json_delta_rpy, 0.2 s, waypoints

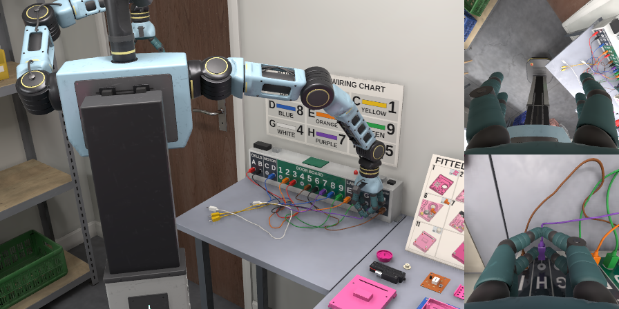R 120 -699 55, 0 0 -100, 73 69 0, 0, tips 18 -5 130, 19 5 131, -19 11 130, -19 -11 130. L 411 -32 530, 0 0 -100, 0 -100 0, 112, tips 19 66 131, 19 -66 131, -19 -66 131, -19 66 131. Base. Camera -1314 -152 936, 91 -8 -40, -11 -99 -5

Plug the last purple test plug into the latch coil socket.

{"right": {"position": {"x": -0.3, "y": 0.4, "z": 0.2}, "thumb": {"thumb_x": 0.0, "thumb_y": 27.4, "thumb_z": -18.9}, "index": {"index_x": 0.0, "index_y": -39.4, "index_z": -33.7}, "middle": {"middle_x": 0.0, "middle_y": -38.5, "middle_z": -28.7}, "ring": {"ring_x": 0.0, "ring_y": 38.6, "ring_z": -29.8}}, "left": {"position": {"x": -0.3, "y": 0.0, "z": 0.1}}, "base": {"forward": 0.1, "left": 0.0, "turn_left": 0.0}}
